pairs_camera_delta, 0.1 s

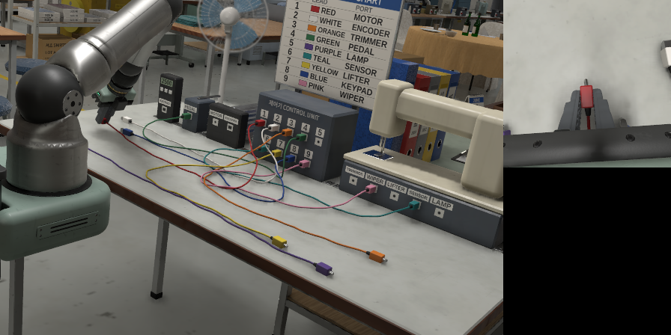R -435 -143 1873, -48 65 59, 69 -14 71, 15. Base. Camera 1364, 14 -94 -32

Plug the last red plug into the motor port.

position x=+19 y=-23 z=-7 rotation rx=-1.1 ry=+7.5 rz=+2.6 grip=-15 | base forward=+0 left=+0 turn_left=+0.0
